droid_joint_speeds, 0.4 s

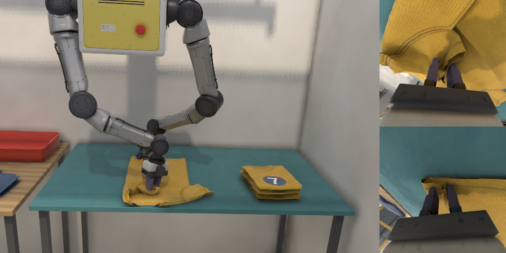R joints 6 21 -62 80 36 -45 44, 253 -41 24, 0 42 -91, 0 -91 -42, 22. L joints -15 -8 -80 61 -12 -76 120, -63 -115 28, -10 14 -98, 56 -81 -17, 21. Torso joints 646. Base. Camera -1334 -180 668, 96 -6 -29, -4 -100 5

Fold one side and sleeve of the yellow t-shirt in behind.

[-0.01, 0.07, 0.01, 0.08, 0.03, -0.02, -0.01, 0.77, 0.00, 0.01, -0.02, 0.06, -0.06, 0.04, 0.03, 0.77, 0.000, 0.000, 0.000, 0.000]
